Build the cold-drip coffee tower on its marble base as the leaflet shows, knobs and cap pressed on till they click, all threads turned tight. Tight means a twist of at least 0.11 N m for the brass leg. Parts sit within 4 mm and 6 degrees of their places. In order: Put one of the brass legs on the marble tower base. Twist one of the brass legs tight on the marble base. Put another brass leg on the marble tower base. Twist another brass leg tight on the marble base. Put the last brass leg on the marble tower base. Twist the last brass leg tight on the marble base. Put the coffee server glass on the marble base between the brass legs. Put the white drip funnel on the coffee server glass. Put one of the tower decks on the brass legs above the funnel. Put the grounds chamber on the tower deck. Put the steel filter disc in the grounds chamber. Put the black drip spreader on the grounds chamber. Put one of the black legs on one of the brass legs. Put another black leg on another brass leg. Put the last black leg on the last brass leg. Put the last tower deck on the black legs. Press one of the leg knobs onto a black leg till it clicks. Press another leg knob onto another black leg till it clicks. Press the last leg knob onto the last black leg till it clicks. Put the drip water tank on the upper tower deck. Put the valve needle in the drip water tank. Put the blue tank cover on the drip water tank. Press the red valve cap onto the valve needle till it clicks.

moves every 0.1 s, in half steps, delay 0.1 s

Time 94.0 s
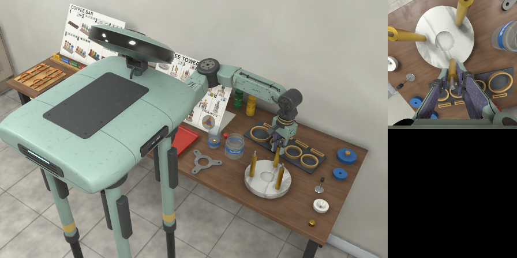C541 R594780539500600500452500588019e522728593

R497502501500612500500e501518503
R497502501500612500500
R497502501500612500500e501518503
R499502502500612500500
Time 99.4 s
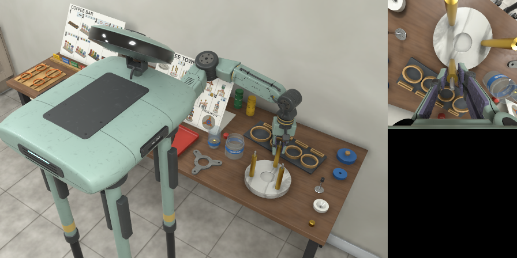C541 R593781539500600500400500491022e520717591

R500500500500568500500e503514503
R500500500500612500500
R500500500500620500500e506528506
R498500499500620500500
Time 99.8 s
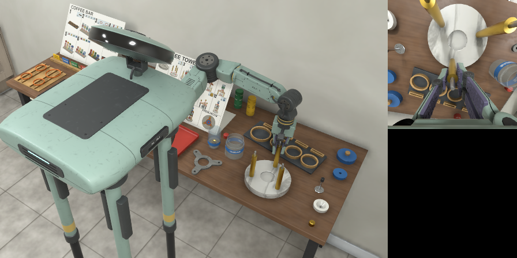C541 R594781539500600500416500554019e521721592

R498500499500622500504e504526506
R498500499500622500500
R497500501500620500500e503524505
R497500501500620500500
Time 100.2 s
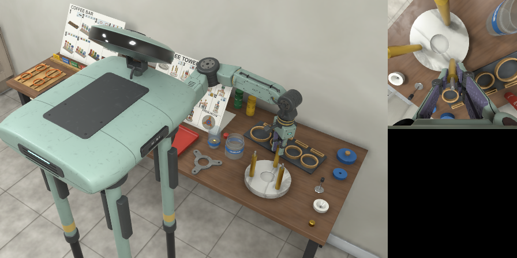C541 R594781539500600500490500600019e522727593

R497500501499618502500e501520504
R497500503499618502500
R497500503500620500500e504520501
R499500504500620500500
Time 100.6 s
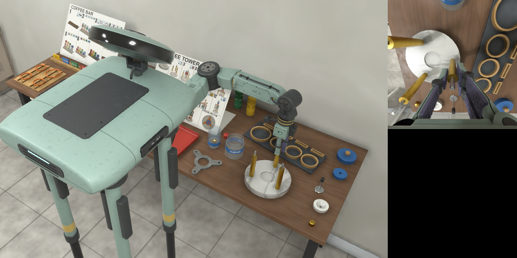C541 R594781538500600499563500578019e523731594

R499500504502620501500e504514499
R499500504502620501500
R499500504500620500500e502512501
R501500504500620500500
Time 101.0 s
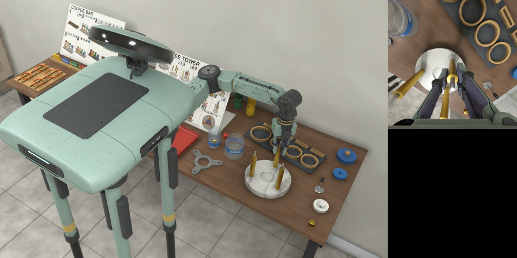C541 R593781538500600500600500500018e523735594

R501500504501620498500e499512502
R501500503501622498500e498488499
R501500503501618498500e493478502
R501500503500618500500
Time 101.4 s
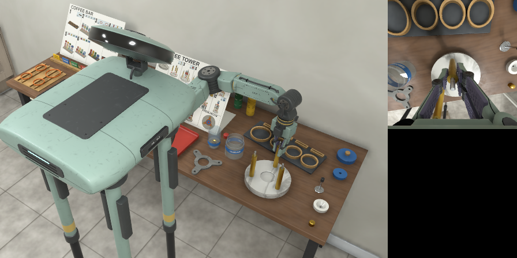C541 R593781539500600499562500422018e523736594

R501500503502620501500e505508497
R501500503501620498500
R501500503501612498500e499510502
R501500503500570500500
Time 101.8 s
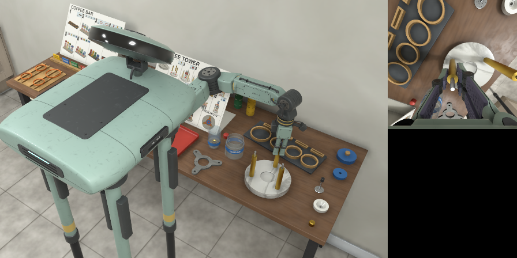C541 R593781539500600500469500405018e524738594

R499500502500524500500
hold
hold
R499500502500450500510
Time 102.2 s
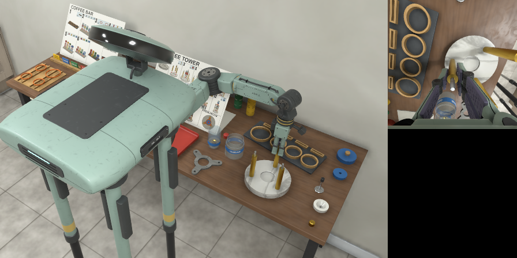C541 R593781539500600500459500409018e524738594

R499500502500400500506e498486499
R502500501500382500500
R500500500500382500500e501482496
R501500498500380500500
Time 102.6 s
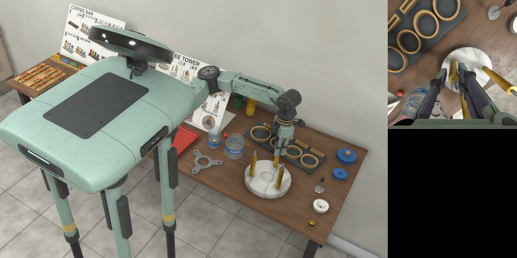C541 R593781539500600500536500407025e523735594

R500500500500378500500e499480497
R500500500500380500500
R500500500500380500500e496478499
R498500499500380500500
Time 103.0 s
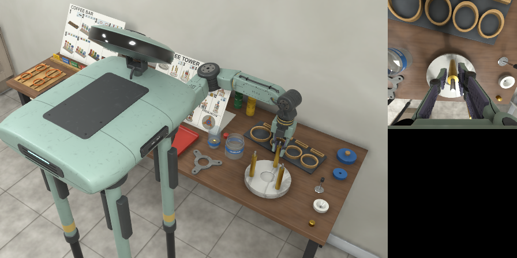C541 R593781539500600500596500471025e523731594

R500500500500380500500e494480500
R500500500500382500500e494476498
R500498500500382500500
R500500500500380500500e495476496
